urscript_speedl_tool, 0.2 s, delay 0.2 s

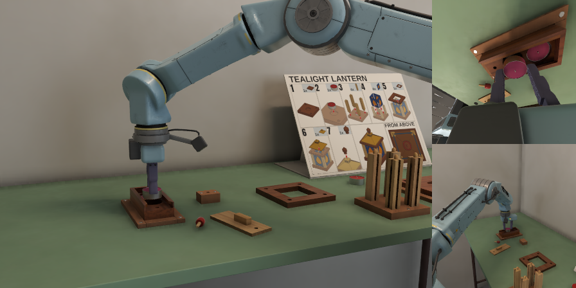R -121 243 866, 1 100 0, -21 0 98, 37. Base. Camera 304, 0 18 98, 100 0 0

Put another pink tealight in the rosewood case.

speedl(in_tool([0.000, -0.001, 0.035, 0.00, 0.00, 0.00]), a=5)
rq_move(135)
set_base([0.000, 0.000, 0.00])
